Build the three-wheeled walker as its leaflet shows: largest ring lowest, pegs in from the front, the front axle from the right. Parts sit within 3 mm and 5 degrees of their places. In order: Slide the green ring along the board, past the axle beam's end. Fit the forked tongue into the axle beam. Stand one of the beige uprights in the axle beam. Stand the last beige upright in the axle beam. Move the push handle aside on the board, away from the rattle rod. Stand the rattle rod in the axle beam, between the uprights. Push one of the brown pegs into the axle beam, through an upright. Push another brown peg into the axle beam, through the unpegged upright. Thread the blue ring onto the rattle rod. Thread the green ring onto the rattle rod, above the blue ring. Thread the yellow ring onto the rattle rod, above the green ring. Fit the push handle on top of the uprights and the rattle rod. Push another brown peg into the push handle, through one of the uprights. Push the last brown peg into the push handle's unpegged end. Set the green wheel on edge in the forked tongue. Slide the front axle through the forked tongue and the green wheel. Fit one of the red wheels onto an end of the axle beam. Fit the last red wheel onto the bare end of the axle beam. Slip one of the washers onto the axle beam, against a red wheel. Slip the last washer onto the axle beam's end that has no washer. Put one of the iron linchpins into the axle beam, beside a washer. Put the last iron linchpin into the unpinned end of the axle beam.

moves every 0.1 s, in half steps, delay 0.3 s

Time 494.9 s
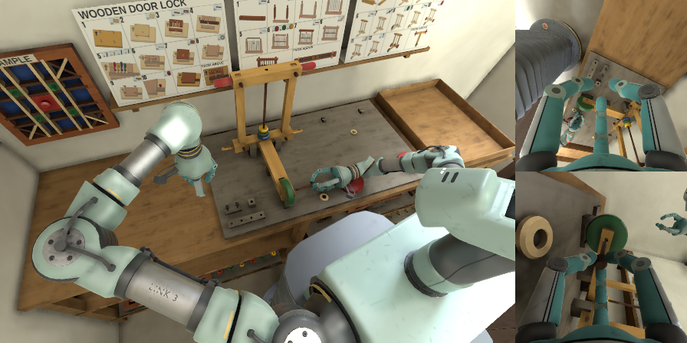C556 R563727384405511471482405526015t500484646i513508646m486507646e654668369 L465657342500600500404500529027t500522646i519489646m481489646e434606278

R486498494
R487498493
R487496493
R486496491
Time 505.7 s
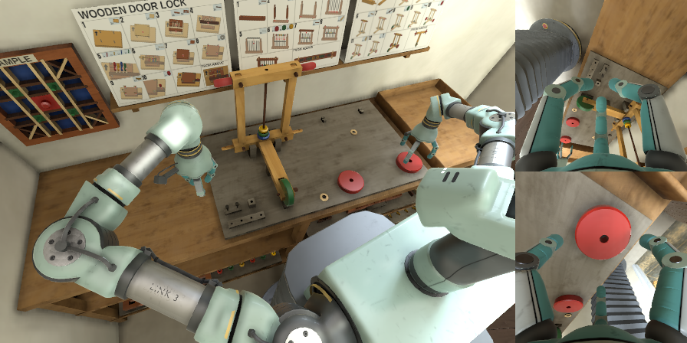C556 R677724423502599487528487405120t500432646i559534646m441534647e674632368 L465657342500600500404500529027t500522646i519489646m481489646e433606278

hold
hold
hold
hold
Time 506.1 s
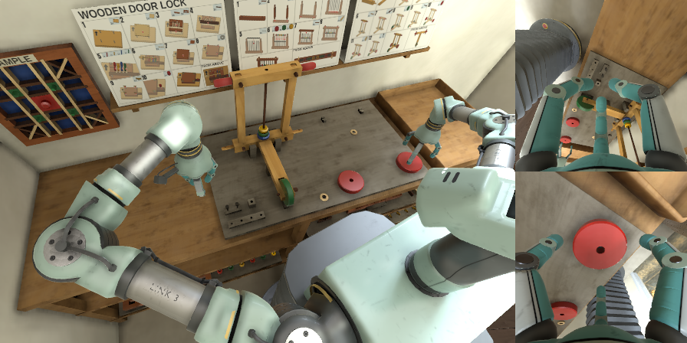C556 R679725424503599490531490405120t500432646i559534646m441534647e675633367 L465657342500600500404500529027t500522646i519489646m481489646e433606278

hold
R497494495
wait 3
R498496496
hold
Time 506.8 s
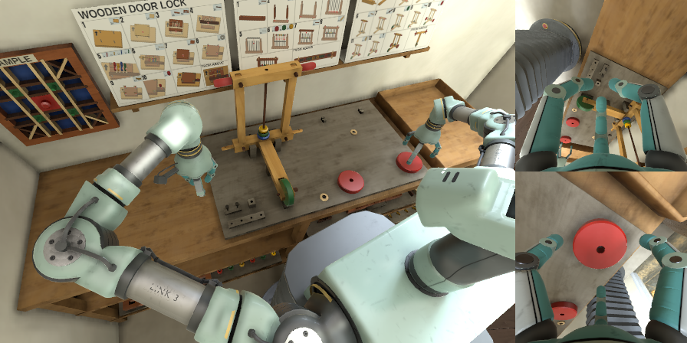C556 R679724424503599490531490405120t500432646i559534646m441534647e675633367 L465657342500600500404500529027t500522646i519489646m481489646e433606278

hold
R497516495
R496534493
R497554490
R497560490
R500556491
R500544491
